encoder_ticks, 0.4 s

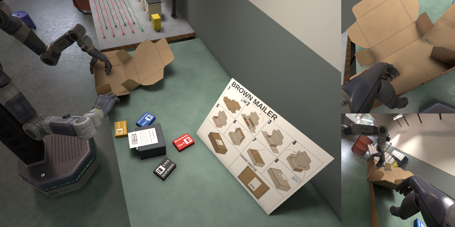R joints 50 30 -10 80 79 -105 -74, 469 -307 78, 27 46 -84, 43 72 54, 43, tips 15 18 125, 21 75 126, 4 76 125, -12 76 122, -28 78 109. L joints -3 30 -25 97 11 -101 35, 461 20 28, -28 -17 -94, -96 4 28, 66, tips 15 -5 124, 21 -86 125, 4 -86 123, -12 -81 121, -28 -84 109. Torso joints 500. Base. Camera 517 -1041 838, 21 61 -77, 94 -33 0
2620,2392,1937,2959,2941,852,1207,43,15,18,125,21,75,126,4,76,125,-12,76,122,-28,78,109,2014,2385,1760,3155,2174,898,2443,66,15,-5,124,21,-86,125,4,-86,123,-12,-81,121,-28,-84,109,500,0,0,2048

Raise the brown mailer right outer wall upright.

2547,2414,1916,2987,2973,854,1255,50,15,14,125,22,79,126,4,79,125,-12,80,122,-28,81,109,2013,2382,1762,3142,2184,898,2442,65,15,-7,124,21,-87,126,5,-87,126,-12,-82,121,-28,-84,109,500,0,0,2048
